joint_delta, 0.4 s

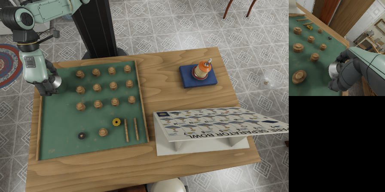R joints 29 -7 123 14 -81 -22, 477 -141 66, 0 0 -100, 100 -8 0, 66, tips 20 13 149, 31 97 150, 8 98 150, -13 50 70. Torso joints 737. Base. Camera 821 173 707, -34 11 -94, 15 99 6

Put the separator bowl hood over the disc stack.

R474521571483416544485t501515499i499493500m500493499r500501498
